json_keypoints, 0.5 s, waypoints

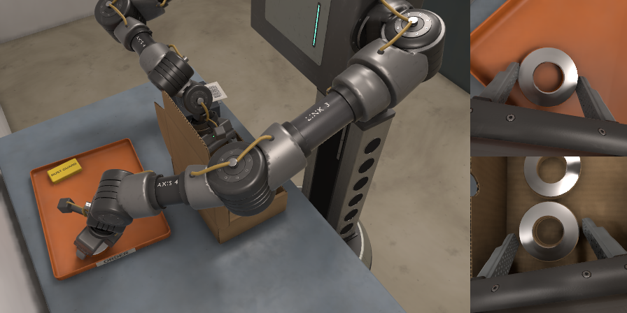R 329 25 891, -11 45 -88, 97 24 0, 90. L 686 42 879, 23 -41 -88, -87 -50 0, 79. Base. Camera 675 690 1805, -32 -57 -76, -86 51 -2
{"right": {"points": [342.7, -29.9, 996.6, 276.1, 11.4, 890.5, 382.4, 37.8, 890.5]}, "left": {"points": [658.4, 91.0, 985.4, 643.1, 17.3, 879.6, 729.3, 66.9, 879.2]}, "base": [0.0, 0.0, 0.000]}

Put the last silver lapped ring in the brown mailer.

{"right": {"points": [343.1, -32.5, 1032.1, 276.2, 8.7, 926.2, 382.4, 35.2, 925.9]}, "left": {"points": [655.9, 97.2, 1018.2, 643.8, 26.3, 912.3, 721.8, 69.4, 912.0]}}
